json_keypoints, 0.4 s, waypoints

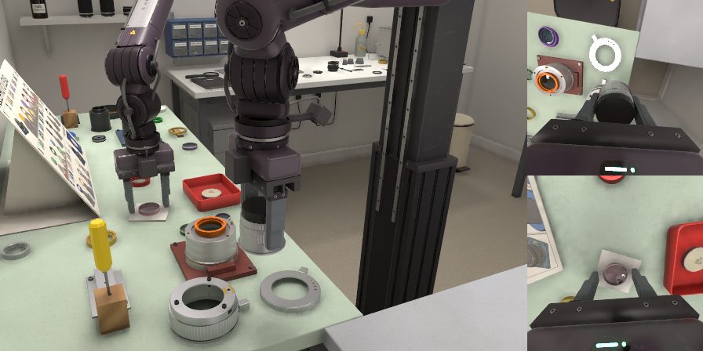R 471 -119 23, 0 0 -100, -100 0 0, 60. L 389 277 157, 0 0 -100, -6 100 0, 58. Base. Camera 611 774 471, -38 -84 -40, -91 41 1
{"right": {"points": [471.1, -118.5, 143.0, 511.3, -118.6, 23.0, 431.0, -118.7, 23.0]}, "left": {"points": [388.9, 276.8, 276.9, 386.7, 315.9, 156.9, 391.3, 237.7, 156.9]}, "base": [0.0, 0.0, 0.000]}

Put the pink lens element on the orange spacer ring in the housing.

{"right": {"points": [470.7, -117.7, 141.7, 498.1, -117.6, 21.8, 443.9, -117.7, 21.7]}, "left": {"points": [388.8, 276.8, 277.9, 387.9, 306.8, 157.8, 390.8, 246.6, 157.9]}, "base": [-0.2, -0.2, 0.000]}
